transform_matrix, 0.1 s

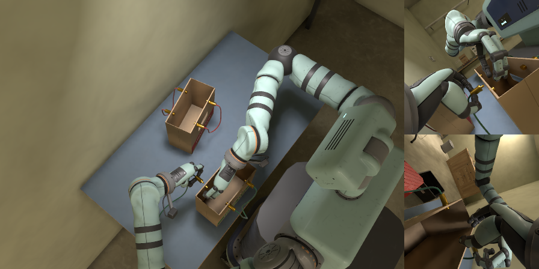R 327 144 200, 30 24 -92, -16 97 20, 32, tips 13 17 105, 18 62 106, 3 62 105. L 386 139 184, -25 -35 -90, 5 93 -38, 2, tips 15 -28 90, 15 -47 91, 5 -38 52. Base. Camera 172 406 1310, 23 -31 -92, -80 -60 0
right matrix: -0.939 -0.158 0.305 0.327 -0.083 0.966 0.245 0.144 -0.333 0.205 -0.920 0.200; gripper: 0.032; thumb: 0.013 0.017 0.105; index: 0.018 0.062 0.106; middle: 0.003 0.062 0.105
left matrix: -0.967 0.047 -0.251 0.386 0.137 0.925 -0.354 0.139 0.216 -0.377 -0.901 0.184; gripper: 0.002; thumb: 0.015 -0.028 0.090; index: 0.015 -0.047 0.091; middle: 0.005 -0.038 0.052
base: 0.000 0.000 0.000

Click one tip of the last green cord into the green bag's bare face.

right matrix: -0.939 -0.158 0.305 0.332 -0.083 0.966 0.245 0.143 -0.333 0.205 -0.920 0.183
left matrix: -0.968 0.050 -0.245 0.386 0.136 0.927 -0.350 0.138 0.209 -0.372 -0.904 0.171; gripper: 0.000; thumb: 0.016 -0.035 0.087; index: 0.017 -0.040 0.087; middle: 0.005 -0.039 0.052
